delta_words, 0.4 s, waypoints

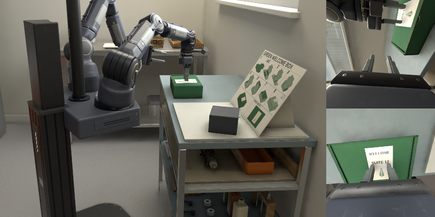R 132 466 1807, 0 100 0, 6 0 -100, 36. L 8 379 1923, 97 19 16, -19 98 0, 36. Base. Camera 554, 1 34 94, 100 -2 0

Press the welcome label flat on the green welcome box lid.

R left 16 down 12 near 1 L left 1 B500500500
